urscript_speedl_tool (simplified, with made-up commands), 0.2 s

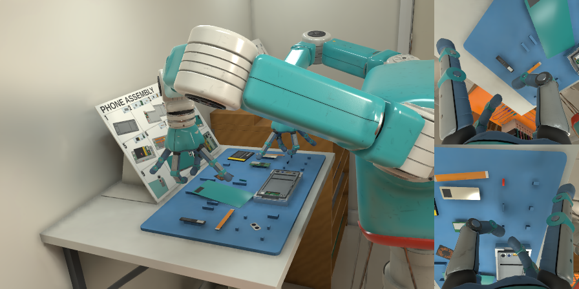R 171 427 1072, 1 100 2, 38 1 -93, 12, tips 0 -13 110, 94 0 111, 0 12 110, -94 0 110. L -94 355 787, 1 100 0, 42 0 91, 26, tips 0 20 111, 94 0 110, 0 -20 111, -96 0 109. Base. Camera 480, -3 33 94, 100 9 0

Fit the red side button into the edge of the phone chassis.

right: speedl(in_tool([0.089, -0.094, 0.007, 0.00, 0.03, -1.26]), a=5)
right: rq_move(226)
right: set_thumb([0.000, 0.000, 0.000])
right: set_index([0.000, 0.000, 0.000])
right: set_middle([0.000, 0.000, 0.000])
right: set_ring([-0.005, 0.000, -0.001])
left: speedl(in_tool([0.000, 0.000, 0.000, 0.00, 0.00, 0.00]), a=5)
left: rq_move(202)
left: set_thumb([0.000, 0.000, 0.000])
left: set_index([0.000, 0.000, 0.000])
left: set_middle([0.000, 0.000, 0.000])
left: set_ring([0.000, 0.000, 0.000])
set_base([0.000, 0.000, 0.00])
